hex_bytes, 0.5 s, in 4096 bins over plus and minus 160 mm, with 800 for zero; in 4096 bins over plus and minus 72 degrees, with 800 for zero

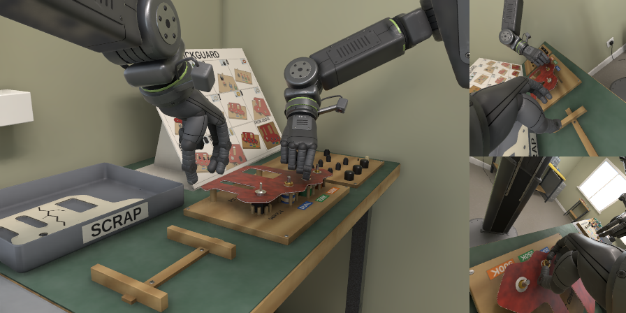R 130 243 732, -2 100 -6, -16 -6 -99, 6, tips 15 26 90, 15 52 91, 5 37 60, -8 34 54, -18 33 49. L -38 165 532, 0 100 0, -52 0 -85, 40, tips 13 -13 104, 20 -66 105, 6 -65 105, -8 -34 56, -18 -33 50. Base. Camera 273, 0 26 96, 100 -1 0

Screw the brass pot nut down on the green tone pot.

7F47F77F28057BEB63FFA80F83E7DF80D7CC7E28077FE7BD8008037CA80A7FF7E07FA80680380080080082F800800800800800800800800800800800800800800800800800800
